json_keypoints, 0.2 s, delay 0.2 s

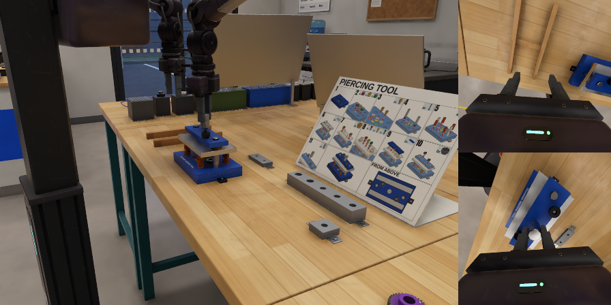R 317 -20 161, 0 0 -100, 89 47 0, 25. L 369 271 190, 1 0 -100, 1 -100 0, 60. Base. Camera -219 -888 403, 55 77 -33, 81 -58 -1
{"right": {"points": [316.4, -19.1, 281.5, 296.8, -29.9, 161.5, 336.4, -9.1, 161.4]}, "left": {"points": [368.2, 271.5, 310.2, 369.2, 231.3, 190.3, 368.6, 311.2, 190.2]}, "base": [0.0, 0.0, 0.000]}

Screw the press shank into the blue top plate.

{"right": {"points": [316.8, -16.8, 278.1, 303.8, -24.2, 158.1, 330.2, -10.4, 158.1]}, "left": {"points": [368.5, 271.7, 310.1, 369.4, 231.5, 190.2, 368.8, 311.4, 190.1]}, "base": [-0.1, 0.0, 0.000]}
